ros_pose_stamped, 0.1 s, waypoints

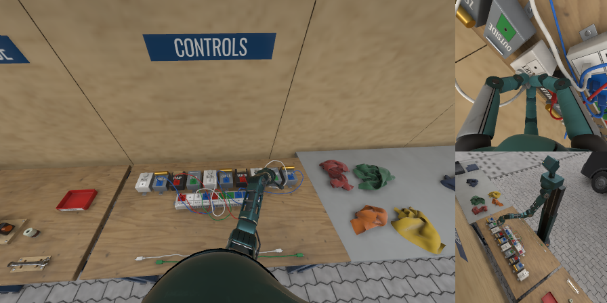R 594 -298 121, 54 -13 -83, -18 95 -26, 5, tips 0 -13 151, 4 3 148, -13 8 151. Base. Camera 111 -13 876, 69 -11 -72, -16 -99 0
pose: {position: {x: 0.5936, y: -0.2978, z: 0.1207}, orientation: {x: -0.126, y: 0.949, z: -0.103, w: 0.271}}
gripper: {position: 0.0054}
thumb: {thumb_x: 0.0000, thumb_y: -0.0129, thumb_z: 0.1507}
index: {index_x: 0.0044, index_y: 0.0025, index_z: 0.1475}
middle: {middle_x: -0.0131, middle_y: 0.0076, middle_z: 0.1512}
base: {forward: 0.0000, left: 0.0000, turn_left: 0.000}

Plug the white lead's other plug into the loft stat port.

pose: {position: {x: 0.5992, y: -0.3007, z: 0.1127}, orientation: {x: -0.122, y: 0.948, z: -0.104, w: 0.273}}
gripper: {position: 0.0000}
thumb: {thumb_x: 0.0000, thumb_y: 0.0032, thumb_z: 0.1417}
index: {index_x: -0.0086, index_y: -0.0055, index_z: 0.1375}
middle: {middle_x: 0.0059, middle_y: -0.0114, middle_z: 0.1362}
